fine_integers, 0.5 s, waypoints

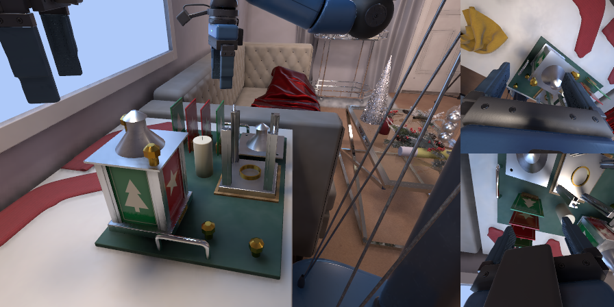R 425 -254 1005, 5 2 -100, -20 98 1, 87. L 630 73 1097, 3 -2 -100, 18 -98 3, 94. Base. Camera 439 402 1179, -5 -86 -51, -100 6 0
42472,-25399,100471,-3113,30755,246,8717,62974,7254,109674,31030,2787,494,9400,0,0,0

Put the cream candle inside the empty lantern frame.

47728,-15073,91606,-9090,30073,21,6400,63015,7280,109653,31025,2786,495,9400,-14,-4,0
